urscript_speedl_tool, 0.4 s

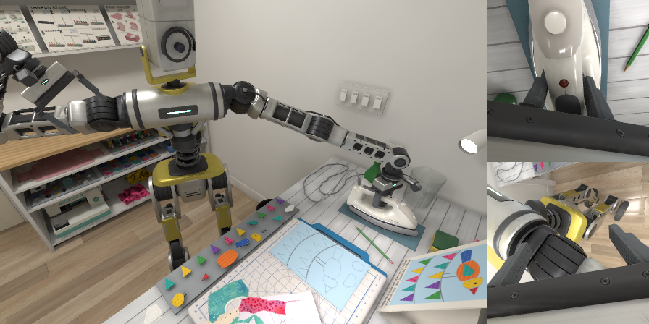R -432 225 605, 50 83 24, -54 52 -67, 110. L 532 649 689, 0 100 0, -92 0 -39, 45. Base. Camera 1489, -1 54 84, 100 2 0

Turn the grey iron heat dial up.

speedl(in_tool([0.000, 0.000, 0.000, 0.00, 0.00, 0.00]), a=5) # right
rq_move(0) # right
speedl(in_tool([0.000, 0.000, 0.000, -0.01, 0.00, -0.38]), a=5) # left
rq_move(165) # left
set_base([0.000, 0.000, 0.000])
